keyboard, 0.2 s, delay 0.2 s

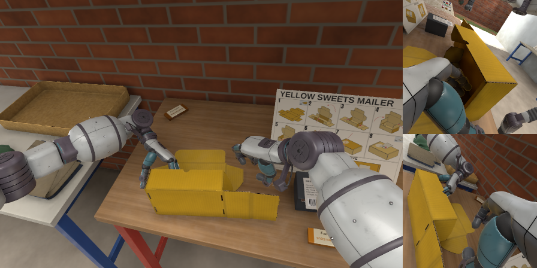R 68 632 479, -12 98 16, -63 -20 75, 27, tips 24 25 134, 25 91 135, 9 54 93. L -250 758 538, -22 56 -80, -97 -9 21, 81, tips 22 -7 153, 30 -110 155, 6 -106 155. Base. Camera 835, -9 69 71, 99 12 0

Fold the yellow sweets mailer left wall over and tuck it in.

R> x1 L> f1 x8 index 0 1 0
